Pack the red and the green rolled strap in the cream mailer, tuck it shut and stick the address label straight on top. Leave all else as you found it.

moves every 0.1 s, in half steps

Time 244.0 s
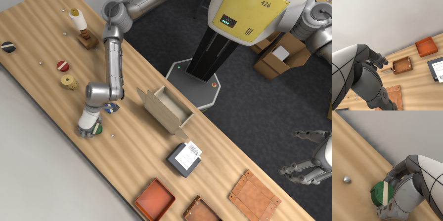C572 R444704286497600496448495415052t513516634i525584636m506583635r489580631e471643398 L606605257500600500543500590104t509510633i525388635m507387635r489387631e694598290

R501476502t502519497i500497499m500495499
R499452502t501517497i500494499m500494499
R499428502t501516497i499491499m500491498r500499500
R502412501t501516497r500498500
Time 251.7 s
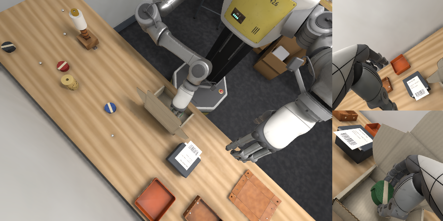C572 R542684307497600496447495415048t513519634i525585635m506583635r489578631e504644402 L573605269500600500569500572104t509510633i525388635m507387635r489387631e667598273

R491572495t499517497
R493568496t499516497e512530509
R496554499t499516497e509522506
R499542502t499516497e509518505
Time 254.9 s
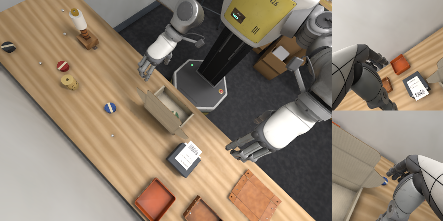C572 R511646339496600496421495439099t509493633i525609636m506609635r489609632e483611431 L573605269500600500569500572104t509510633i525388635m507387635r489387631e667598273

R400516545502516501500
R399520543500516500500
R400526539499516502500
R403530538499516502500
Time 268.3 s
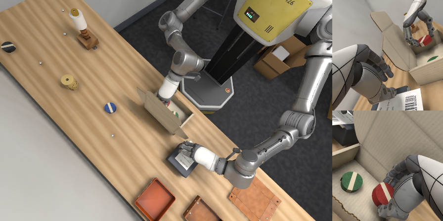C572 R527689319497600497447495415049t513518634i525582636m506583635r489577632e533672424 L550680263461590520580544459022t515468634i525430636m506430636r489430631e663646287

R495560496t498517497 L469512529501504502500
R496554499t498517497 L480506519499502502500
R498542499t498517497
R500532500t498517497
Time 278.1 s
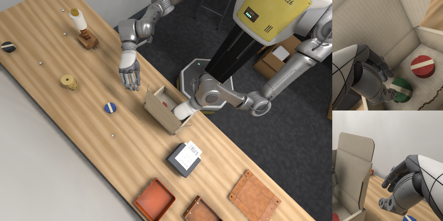C572 R493667329529577444470452418022t515532634i525570635m506570635r489570632e522668454 L541692303496600498583505555025t515472635i525430635m506430636r489430631e646679320

R514454473 L520390512499504510500t500498500e489476478
R514470479 L524390511500506515500t501497499
R512486487 L528392512501508519500
L528394512501510521500
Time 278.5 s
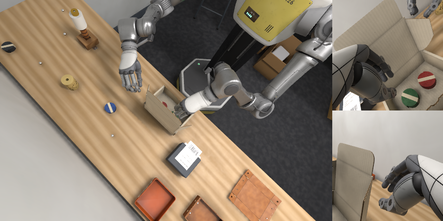C572 R495661325532576444469452418022t515532634i525569635m506570635r489570632e521666449 L546669305484599498584515552022t515468634i525430635m506430636r489430631e646675316

L528404512501510521500
L524416511501510519500
L519438507503506513500
L514460504502504509500
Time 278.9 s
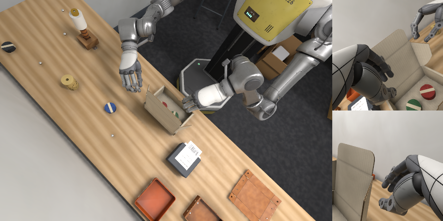C572 R495661325532576444469452418022t515532634i525569635m506570635r489570632e521666449 L549653307472596500585525547022t515468634i525430635m506430636r489430631e647673313

L508480502
hold
hold
hold
Rt499495500i500505500m500505500r500505500 L508498477506506510500t499504500i500497500m500497500r500496500
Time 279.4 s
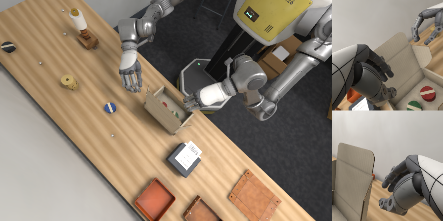C572 R495661325532576444469452418022t515532634i525569635m506570635r489570632e521666449 L549652308471596500585526546022t515468634i525430635m506430636r489430631e647673312

Rt499493500i500508500m500507500r500508500 L517498453509512519500t499507500i500493500m500493500r500493500
L525498432514514525500r500493500
L526496426517516528500
R508496492 L525496424517516529500
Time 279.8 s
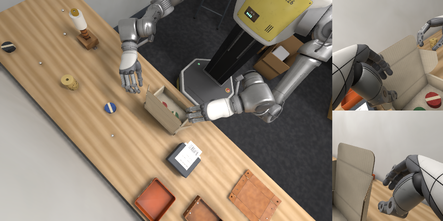C572 R496661325532576444469452418036t514525634i525577635m506577635r489578632e521666449 L552651296457589513585535541035t514475634i525423635m506423636r489422631e658676310

R514494485 L521500423517516529500t500501500
R514494485500502500500 L513510416515514527500
R511496489 L498520417513512522500
L477534440506506514500
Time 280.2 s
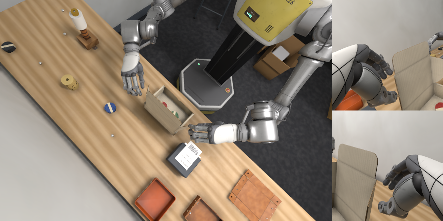C572 R498661322531576443468452418036t514525634i525577635m506577635r489578632e522667446 L554653279444578528581546536036t514476634i525423635m506423636r489422631e667675308

R502498499 L458544470
L459540497
L473526507
L488510507
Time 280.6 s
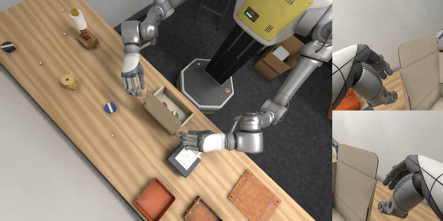C572 R498661321531576443468452418036t514525634i525577635m506577635r489578632e522667446 L546660275442576529580548536036t514476634i525423635m506423636r489422631e663676309

L496502505
hold
hold
hold
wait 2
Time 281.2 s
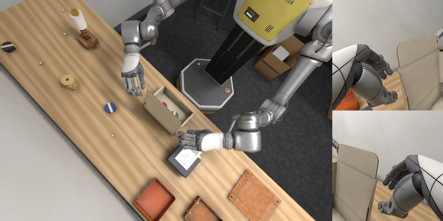C572 R498661321531576443468452418036t514525634i525577635m506577635r489578632e522667446 L546661276442576529580548536036t514476634i525423635m506423636r489422631e662676309

R503496503 L501498502
hold
R501498502
hold
hold
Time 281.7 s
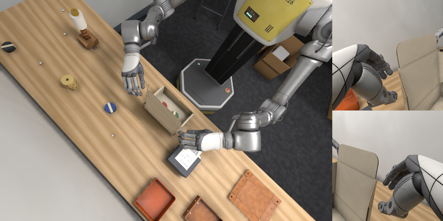C572 R498661322531576443468452418036t514525634i525577635m506577635r489578632e522667446 L546661276442576529580548536036t514476634i525423635m506423636r489422631e662676309

R514496487 L488496513
R526494474501498498500 L476494527
R532496474 L475494530
R532498482 L481496530500502500500
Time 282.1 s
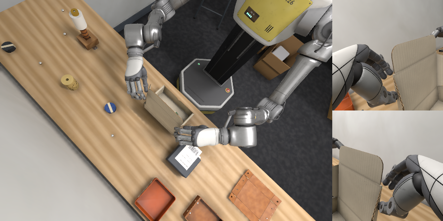C572 R503660317532576444468453418037t514524634i525577635m506577635r489578632e523667443 L541660280442576529580548536037t514476634i525423635m506423636r489422631e659676311

R535504499 L497502532
R536508512 L513508537500500500500
R537516523 L523516537
R538524529 L527524537t500499500
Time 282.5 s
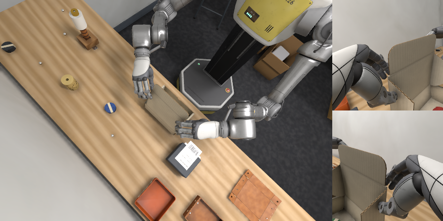C572 R509663320532576444468453418037t514524634i525577635m506577635r489578632e525671445 L544663287442576529580548535037t514476634i525423635m506423636r489422631e661680314

R535534530 L530536535t500499500
R533542530t500500501 L530542535t500499500
R533548530e535536530 L528548533
R531552529 L529552531
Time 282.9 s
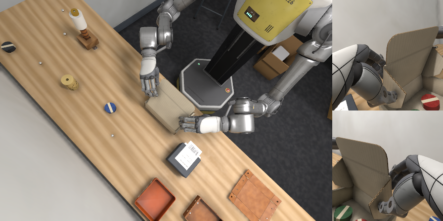C572 R516672326532576444468453418037t514524635i525578635m506577635r489578632e532678452 L550672294442576529580548535037t514476634i525422635m506423636r489422631e668687321

R528556528 L528556526i499502500
R524556525i500499501 L525556523e525526536
R520546518 L518546519
R513534512 L513534514i500503500
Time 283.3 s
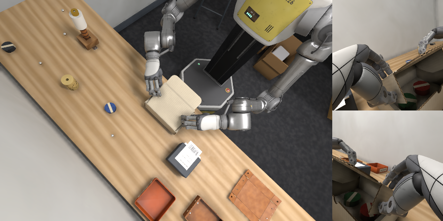C572 R520682331532576443468452418039t514523635i525577636m506578635r489578632e538684459 L554682299442576529580548535038t514476634i525423636m506421636r489422631e674692329

R509518506 L506518508
Rt500502499 Li500500499
Rt501503499 Li500499500m500503499
Lt500497499
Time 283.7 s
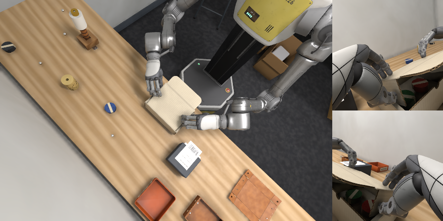C572 R521684332532576443468452418039t514523634i525577636m507579635r489578632e539685460 L555684299442576529580548535039t514477634i525423635m507421635r489422631e675693330

R500498500t500501499i500502499m500499500r500502500 L501498498t500499499i500497500m500501499r500498500
R487484509t500500499i500503499m500500501 L501484488t500503499i500494500m500497500r500495500
R472466517 L501466475501500498500t499506500i500493500m499494500r500493500
R464442519i500501500 L495456465502500492500t499507500r500495500
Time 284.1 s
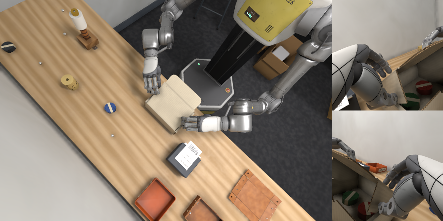C572 R517679334532576444468453418041t514523633i525580635m507580636r489580632e536682461 L555680296443577529581547535048t513481634i525417635m506417635r489416631e675691327

R461422514t500499500m500499499 L492458462504500485500t499504500m500497500
R466404503t500499501 L486474467506500477500t500501500
R478394490500502500500 L482492476508502469500
R491390479503504503500m500501500 L479502480507500467500
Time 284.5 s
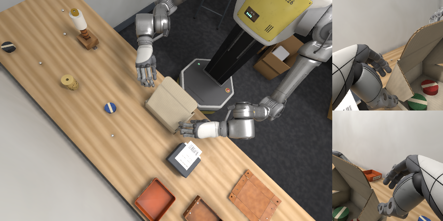C572 R510659333532576444467453418041t514522634i525580635m507579635r489580632e527673459 L551676289458584534589529537052t513483634i525416635m507415635r489415631e667682315

R502396471507508504500 L479504480508500465500
R521414460514514508500 L481504480508500465500
R543436448520522512500e489472404 L480502482507500467500
R557460445523526513500e502480395 L478504482507500467500
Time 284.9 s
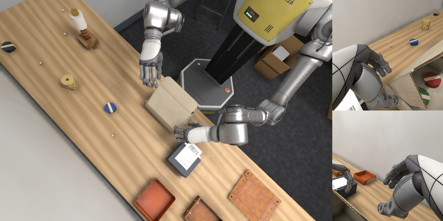C572 R515644324520584450460461417041t514522634i525580635m507580635r489580632e521665444 L547678285481590539593503538052t513483634i525416635m507415635r489415631e656672307

R563478445523526513500 L478506483509502467500
R562488447523526515500 L478514490509502467500
R560490448523526515500 L478522498508502469500
R562490448523528513500 L482524503507502475500
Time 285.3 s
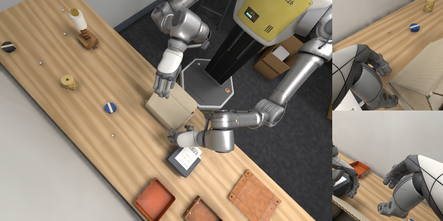C572 R527642313503593463447470421041t514522634i525580635m507580635r489580632e523660422 L543682284503589546591479535052t513483634i525416635m507415635r489415631e644660303

R562490447525526513500 L487522509507502483500
R562490447525526513500 L496512507
R559490450523524515500
R548492461518520511500
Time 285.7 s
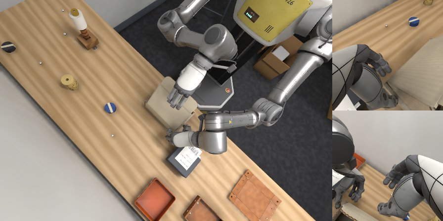C572 R538640303489597480435478427041t514522634i525580635m507580635r489580632e530650399 L542685284508587549590473534052t513483634i525416635m507415635r489415631e639657303

R532494475512514508500
R515496490
hold
R499498502500500500500
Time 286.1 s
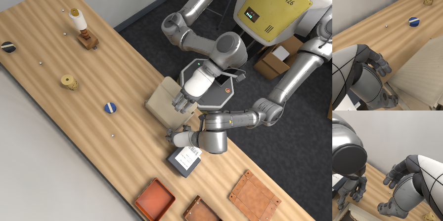C572 R541640300486598485432479429041t514522634i525580635m507580635r489580632e534646392 L542685284508587548590473534052t513483634i525416635m507415635r489415631e639658303

hold
R501498502
Rt500502500i500499500m500498500r500497500 L499500502
Rt501506500i500496500m500495500r500494500 L496512507
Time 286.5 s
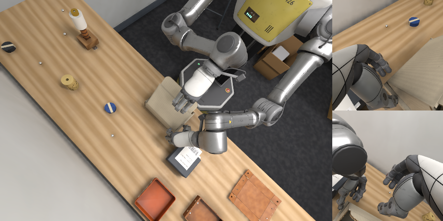C572 R541640300486598485432480429039t514523634i525579635m507579635r489578632e535646392 L542685284507587548590473534052t513483634i525416635m507415635r489415631e639658303

Rt501509500i500492500m500492500r500491500 L491524510
Rt502510500i500490500m500490500r500490500 L493528511
R501502504t502510500i500490500m500489500r500489500 L496526507
R512518508t501509500i500490500r500494500 L499522504498500499500
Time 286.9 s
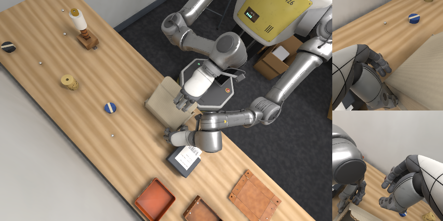C572 R541641301486598485432479429015t516535634i525567635m507566636r489565632e535646392 L541691286507587548590473534053t513485634i525416635m507415635r489415631e639659305

R523538513t501503500i500495500m500495500r500495499 L501518502
R533550522499502502500t500503500i500496500m500496500e507536519 L503518503
R540556530497502503500t500504498i500498499m500498499r500498500 Lt500497501
R545556541496500505500t500501500i500499500m500498500 Lt501496501
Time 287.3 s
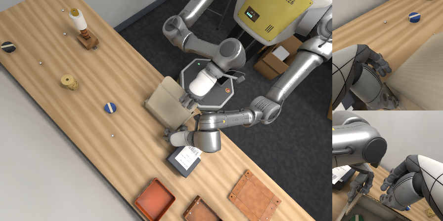C572 R549651306484597483432477430004t517541633i525561635m507562635r489562631e536653396 L540691285509587548590472534055t512487634i525416635m507415635r489415631e637658305

R551556549494500507500t500501500i500499500m500499500 Lt501494501
R550558551492500508500t500506498i499496499m500497499 L505516505
R548564551491500510500t501513495i499492497m500496498 Lt501493500
R542570545489500509500t499496501i500501500m500501500e507548550 Lt501493500
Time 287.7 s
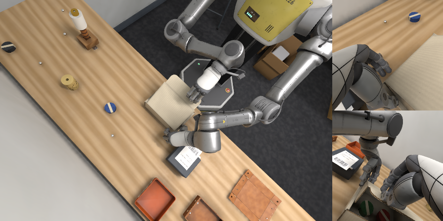C572 R559664316477595477434467432000t518548631i525559634m507558634r489562632e540666405 L541691285509587548590472534054t513486634i525416635m507415635r489415631e637658305

R536574537489500511500t498492503e505544549 Lt501492500
R528576528489500511500i500502501e507540550 L503516505499500504500
R523576523488500513500t499494502e508538548 Lt501492500
R518572519486500513500t499495502e506532545 Lt501491500
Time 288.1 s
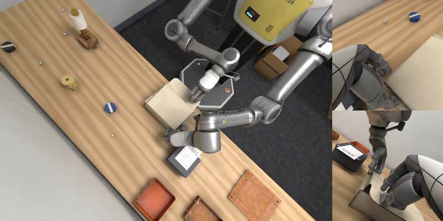C572 R565680321468589468438455436003t517542634i525561635m507561635r489562632e541674415 L541691285509587549590471534054t513485634i525416635m507415635r489415631e637658305

R514566516486500513500t499495501e505528541
R513558514486500513500t499495501e507524535 Lt502491500
R513552514486500513500e509520529 Lt502490500
R515548514486500513500e510518525
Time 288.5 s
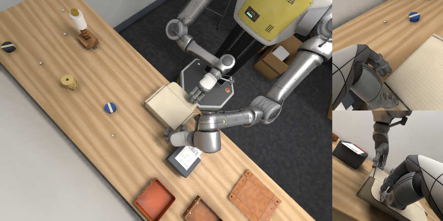C572 R567691324460581458443442442002t517543633i525561635m507561635r489562632e543680422 L541691286509587549590471534053t513485634i525416635m507415635r489415631e637658305

R515548514488500513500t499493502e508516523
R511548513488500513500t498492502 Lt502490499
R508544510489500511500t499497501 Lt502490499
R505540505489500509500t500502500
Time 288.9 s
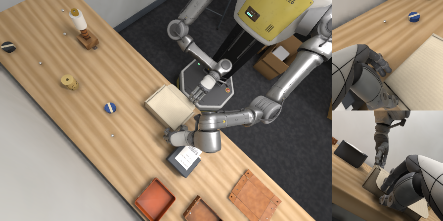C572 R570699327452573451449432448010t516536635i525563636m507562635r489562632e545683427 L541691286509587549590471534053t513484634i525416635m507415635r489415631e637658305

R501534502492500506500t501503499m500498500 Lt502489499
R498522499m500499500
R495504496m500501501
R489486489t500501500m500503501 Lt502488499
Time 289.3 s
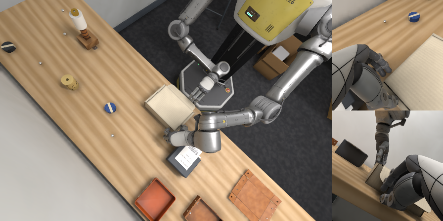C572 R570703327451571449451429450004t517539634i525561635m506558634r489562632e546685428 L541691286509587549590471534053t513484634i525416635m507415635r489415631e637658305

R480472482m500503502e484484483
R475462477m500506503e479478480
R472456474m500508504
R472452472502500499500m500509504
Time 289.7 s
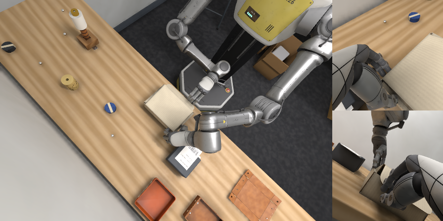C572 R566695323451571449450429449002t517540634i524560635m506557634r489561631e543681425 L541691285509587549590472534051t513483634i525415635m507415635r489415631e637658305

R472450472505500495500i501502501m501510504 Lt502490500
R471456471509500490500m501510504
R469462471511500489500e480474474
R471472471513500489500m501507503e482474474
